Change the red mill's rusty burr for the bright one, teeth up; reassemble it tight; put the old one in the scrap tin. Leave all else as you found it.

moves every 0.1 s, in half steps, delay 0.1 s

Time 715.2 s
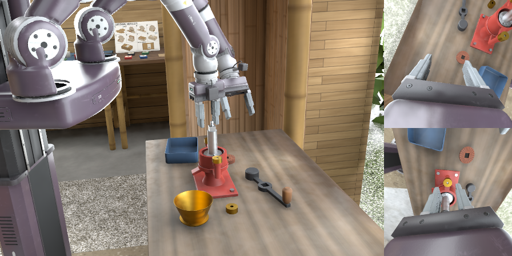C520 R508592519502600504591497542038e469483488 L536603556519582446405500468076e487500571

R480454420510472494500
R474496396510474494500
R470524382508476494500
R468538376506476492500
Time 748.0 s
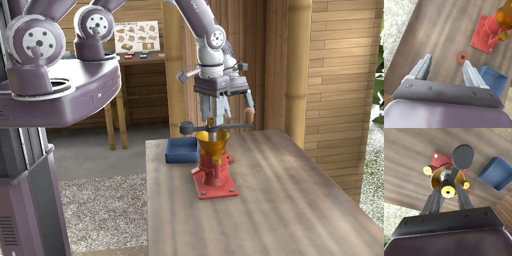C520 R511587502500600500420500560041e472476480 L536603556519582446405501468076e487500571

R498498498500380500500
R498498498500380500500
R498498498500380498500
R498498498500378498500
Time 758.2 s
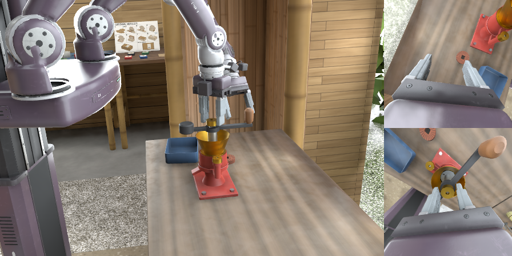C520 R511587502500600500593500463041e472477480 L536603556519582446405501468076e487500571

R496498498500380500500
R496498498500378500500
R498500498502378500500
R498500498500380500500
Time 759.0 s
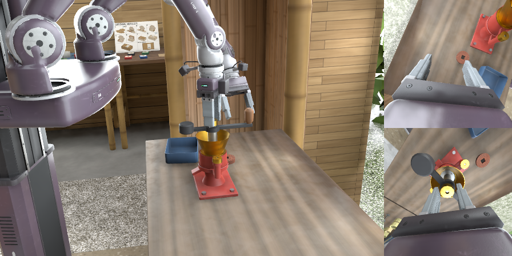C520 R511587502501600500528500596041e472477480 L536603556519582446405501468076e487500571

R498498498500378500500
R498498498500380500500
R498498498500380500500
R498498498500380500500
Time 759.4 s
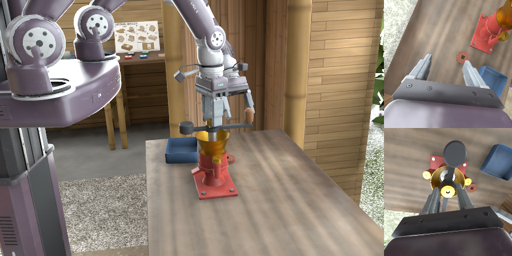C520 R511587502500600500435500576041e472477479 L536603556519582446405501468076e487500571

R498500498500378500500
R496500498500380500500
R496498498500380500500
R498498498500380500500
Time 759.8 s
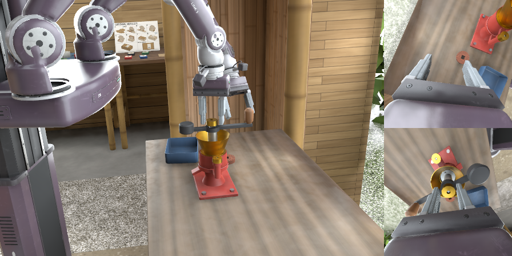C520 R511588502500600500400500498041e472477480 L536603556519582446405501468076e487500571

R498498498500378500500
R498498498502380500500
R498498498502380500500
R498498498502380498500
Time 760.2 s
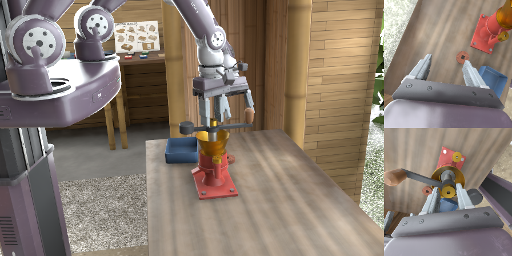C520 R511587502500600500438500422041e472477479 L536603556519582446405501468076e487500571

R498498498500378498500
R498498498500396500477
R498498498500478500500
R498498498500566500500
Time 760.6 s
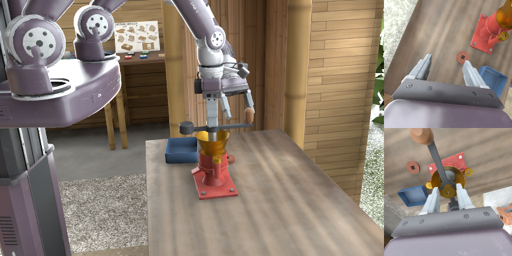C520 R511587502500600500509500400030e472477480 L536603556519582446405501468076e487500571

R498498500500610500500
R498498500500622498500
R498498500500622500500
R498498500500622500500
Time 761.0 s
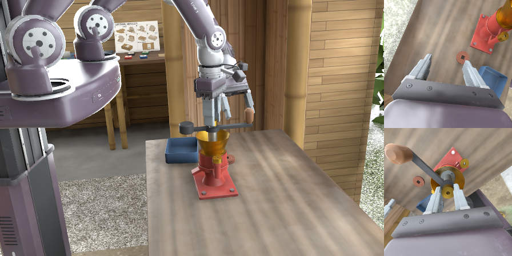C520 R511587502500600500437500423029e472477479 L536603556519582446405501468076e487500571

R498498500500622500500
R500498500500622500500
R500498502500622500500
R500498502500622500500
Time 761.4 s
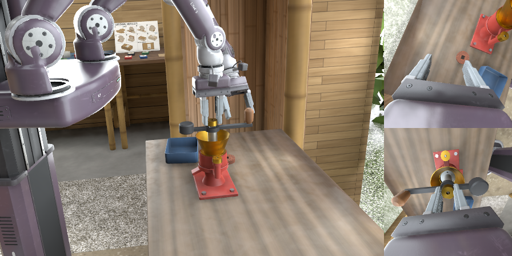C520 R510587501500600500400500500029e472477479 L536603556519582446405501468076e487500571

R500498502500622500500
R500498502500622500500
R502498500500620500500
R502498500500620500500
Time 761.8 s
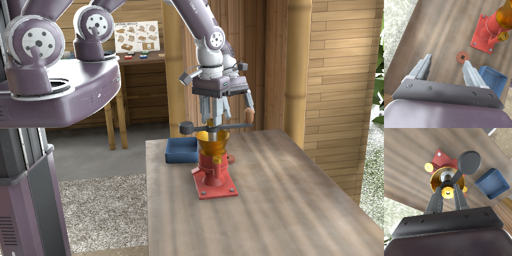C520 R510588502500600500437500577029e471477479 L536603556519582446405501468076e487500571

R502498500500622500500
R502498500500622500500
R502498500500622500500
R502498500500622500500
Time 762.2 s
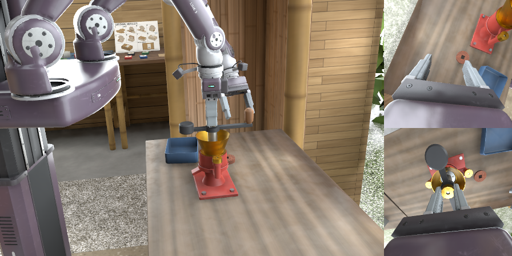C520 R510588502500600500519500598029e471477479 L536603556519582446405501468076e487500571

R502498498500622500500
R502498498500620500500
R502498498498620500500
R502498498498622500500
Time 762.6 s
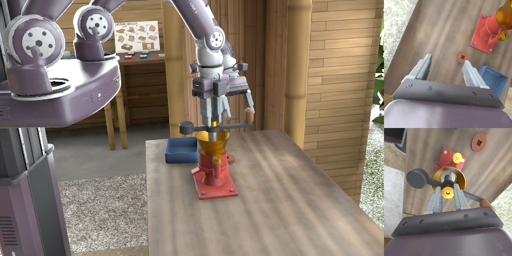C520 R510588502500600500588500547029e472477479 L536603557519582446405501468076e487500571

R502498498500622500500
R500498498500622500500
R500498498500620500500
R500498498500614500500
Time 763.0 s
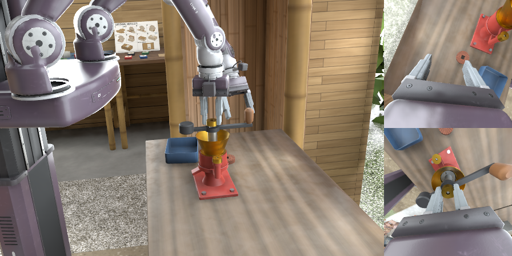C520 R511588502500600500596500472029e472477480 L536603556519582446405501468076e487500571

R500498498500572500500
R498498498500528500500
hold
hold
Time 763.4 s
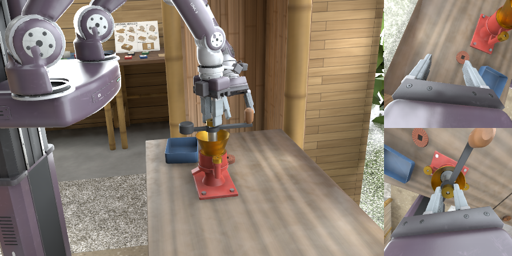C520 R511588502500600500568500426029e472477480 L536603556519582446405501468076e487500571

R498498498500452500512
R498498498500406500500
R498498498500388500500
R498498498500386500500
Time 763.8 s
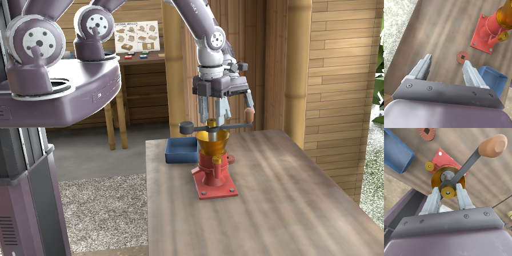C520 R511588502500600500592500461041e471477480 L536603556519582446405501468076e487500571

R498498498500386500500
R498498498500386500500
R498500498500386500500
R498500498500386500500
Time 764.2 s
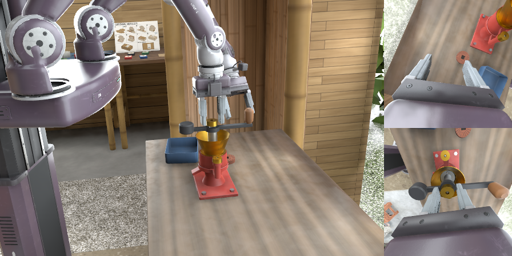C520 R511588502500600500591500542041e471477480 L536603556519582446405501468076e487500571

R498498498500386500500
R498498498500386500500
R498498498500386502500
R496498498500386502500
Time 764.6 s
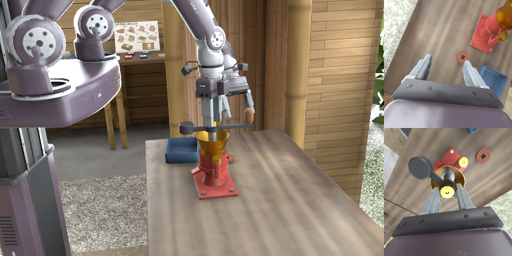C520 R511588502501600500529500596041e472478480 L536603556519582446405501468076e487500571

R498498498502386500500
R498498498502386500500
R498498498500386500500
R498498498500386500500
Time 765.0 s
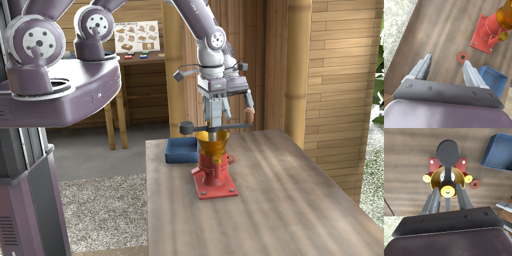C520 R511588502500600500449500586041e472478479 L536603556519582446405501468076e487500571

R496498498500386500500
R498498498500388498500
R498500498500388498500
R498500498500402500477
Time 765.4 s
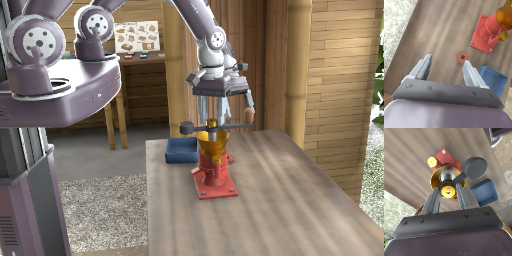C520 R511588502500600500402500520041e471478479 L536603556519582446405501468076e487500571

R498498498500480500500
R498498498500568500500
R500498498500612500500
R500498498500622498500
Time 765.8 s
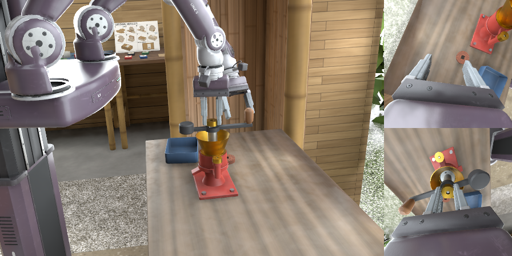C520 R510588502500600500401500513029e472478480 L536603556519582446405501468076e487500571

R500498498500624498500
R500498500500622500500
R500498500500620500500
R500498500500622498500
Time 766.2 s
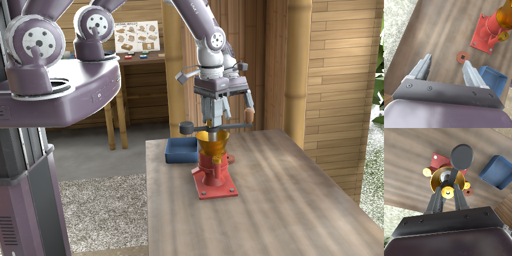C520 R511588502500600500447500585029e472478479 L536603556519582446405501468076e487500571

R500498500500622498500
R500498500500620500500
R500498500500622500500
R500498500498618500500
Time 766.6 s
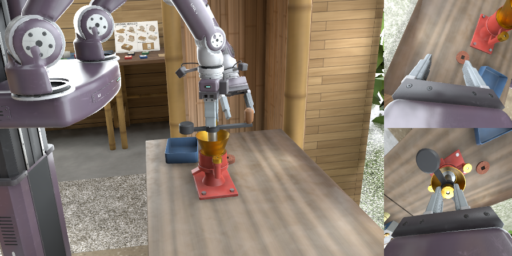C520 R511588502500600500542500591029e472478479 L536603556519582446405501468076e487500571

R500498500498604500500
R500498500498586498500
R500496500500572498500
R500496500500560500500
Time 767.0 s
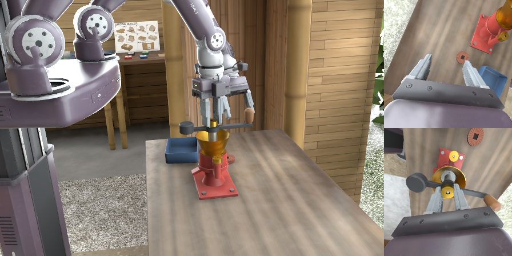C520 R511588502500600500591500541029e472478479 L536603556519582446405501468076e487500571

R500496500500550500500
R500496500500540500500
R500496500500524500500
hold
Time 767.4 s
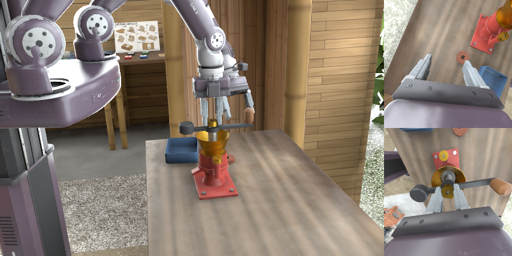C520 R510588502500600500599500512029e472478479 L536603556519582446405501468076e487500571

R500496500500504500500
hold
hold
R500496500500524500500
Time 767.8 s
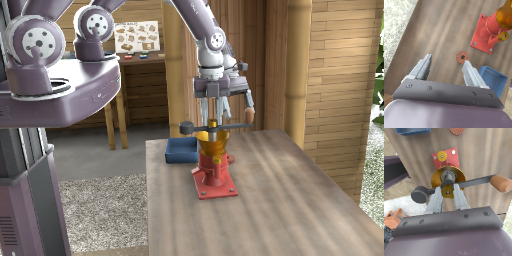C520 R510588502500600500600500507029e472478480 L536603556519582446405501468076e487500571

R500498500500548500500
R500498500500554500500
R500498500500550498500
R500498498500534498500
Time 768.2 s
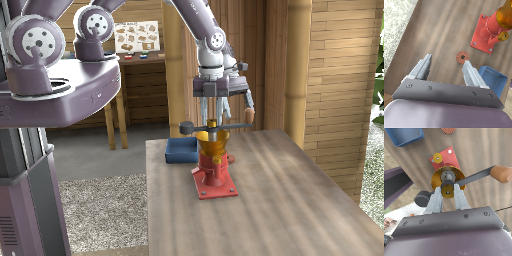C520 R511588502500600500598500480031e472478480 L536603556519582446405501468076e487500571

R500498496500516500500
hold
hold
R500496498500504500511 L490508492
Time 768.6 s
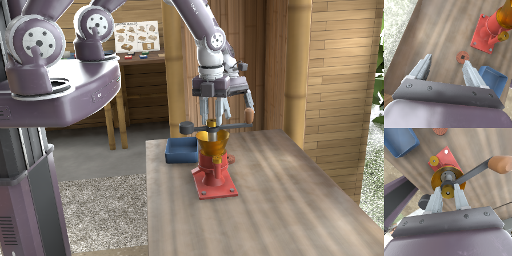C520 R511588502500600500596500471031e472478480 L536603557519582446405501468076e487500571

L480522484
R498488496 L466544470
R496472496 L452564460
R496442486500504500500 L446572454
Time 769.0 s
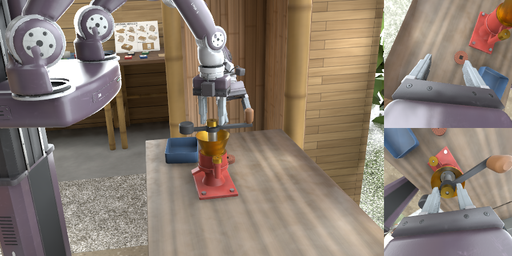C520 R511586502500600500595500469042e471476479 L531610552519582446405500468076e487505569

R496420472500506500500 L446570456
R494410454500510500500 L458552466
R494414442500514500500 L472532478500502500500
R494436452500512500500 L488514490
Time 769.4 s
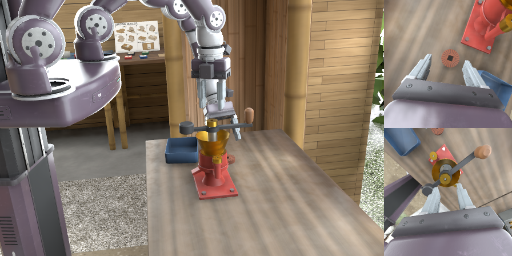C520 R510572497500600500594500465042e466467473 L522623545519582446405500468076e486511567

R496460468 L496504496
R498480484498502502500
hold
hold
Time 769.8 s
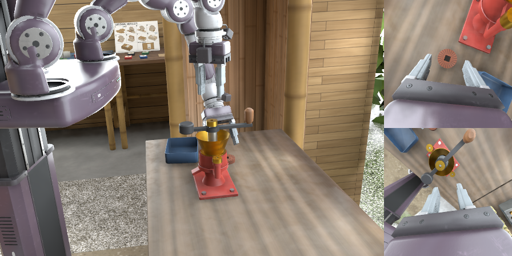C520 R510563489500600500591500460042e461461468 L521625544518582445405500469076e486513567

hold
L496498498502498500500
hold
hold
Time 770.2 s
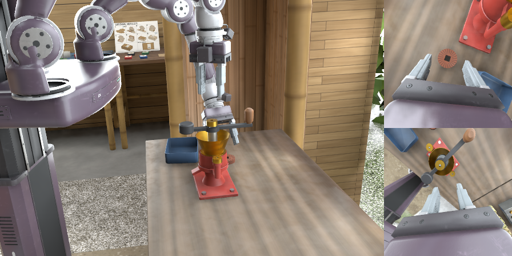C520 R510563489500600500591500460042e461461468 L521625544518582446405500468076e486513566

hold
L502506492
L504516486
L504528478
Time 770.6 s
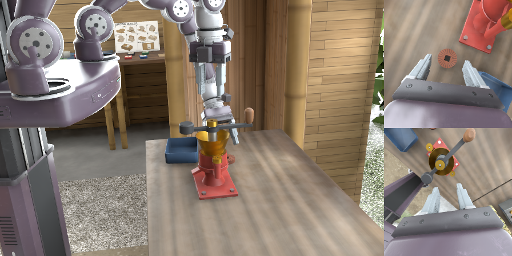C520 R510563489500600500591500460042e461461468 L521626543518582446405500468076e487513566

L504534474
L504532476500500500500
L504522484
L502510490
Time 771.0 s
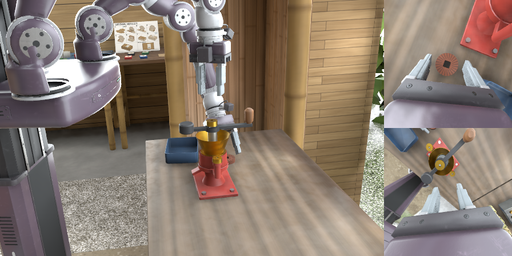C520 R510563489500600500591500460042e461461468 L522632539518582446405500468076e488520563

hold
hold
hold
L498498500500500500471
